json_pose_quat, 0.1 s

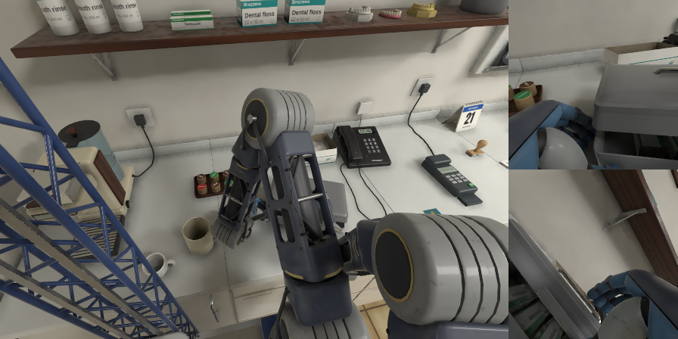R 346 465 98, 17 64 -75, 19 72 67, 55, tips 13 5 105, 17 73 105, 3 73 105, -10 73 102. L 217 519 35, 71 5 -71, 8 -100 0, 39, tips 11 -14 104, 17 -67 105, 3 -64 105, -10 -62 102. Camera 79 81 686, 15 70 -70, 98 -21 0
{"right": {"position": [0.346, 0.465, 0.098], "rotation": [0.046, 0.117, 0.927, 0.353], "gripper": 0.055, "thumb": [0.013, 0.005, 0.105], "index": [0.017, 0.073, 0.105], "middle": [0.003, 0.073, 0.105], "ring": [-0.010, 0.073, 0.102]}, "left": {"position": [0.217, 0.519, 0.035], "rotation": [0.013, -0.923, -0.036, -0.383], "gripper": 0.039, "thumb": [0.011, -0.014, 0.104], "index": [0.017, -0.067, 0.105], "middle": [0.003, -0.064, 0.105], "ring": [-0.010, -0.062, 0.102]}}

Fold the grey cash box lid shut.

{"right": {"position": [0.343, 0.457, 0.087], "rotation": [0.045, 0.117, 0.928, 0.352], "gripper": 0.054, "thumb": [0.012, 0.007, 0.104], "index": [0.017, 0.072, 0.106]}, "left": {"position": [0.218, 0.519, 0.036], "rotation": [0.013, -0.923, -0.034, -0.384], "gripper": 0.023, "thumb": [0.013, -0.022, 0.103], "index": [0.017, -0.062, 0.105], "middle": [0.003, -0.063, 0.105], "ring": [-0.010, -0.061, 0.102]}}
